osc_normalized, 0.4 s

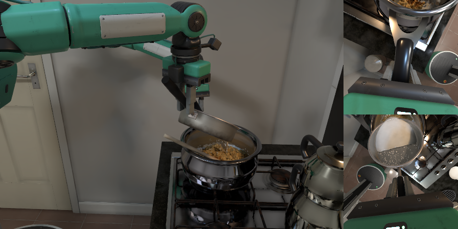R 766 -183 300, 2 1 -100, 76 -64 1, 19. L 809 151 111, 9 -29 -95, -96 -27 -1, 37. Camera 758 -822 588, -4 90 -44, 100 4 0

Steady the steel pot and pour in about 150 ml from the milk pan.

[0.001, 0.004, 0.010, -0.015, 0.021, 0.002, 1.00, 0.000, 0.000, 0.000, 0.000, 0.000, 0.000, 0.52]
